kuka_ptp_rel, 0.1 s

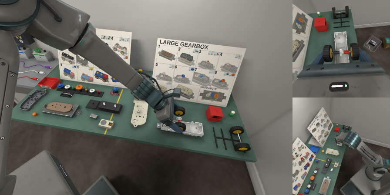R joints -43 45 -41 116 -57 20 -55, 592 -49 85, 40 -60 -69, -84 -55 0, 93. Torso joints 500. Camera 266 -129 550, 51 42 -75, 67 -74 5

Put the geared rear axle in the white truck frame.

PTP_REL {A1 -0.99, A2 -0.04, A3 0.09, A4 0.49, A5 0.13, A6 0.39, A7 0.74}
GRIP(83.3)
